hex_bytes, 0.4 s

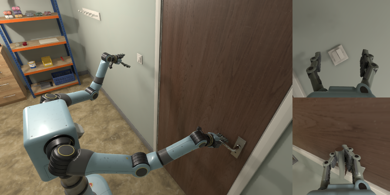R 439 744 610, 82 47 34, 40 -88 26, 6. L -185 555 1362, 58 43 69, -47 -51 72, 104. Camera 1747, -1 58 82, 100 2 0

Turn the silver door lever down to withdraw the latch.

7CD6F989D79C6D8609FFF8048057FF800800800000
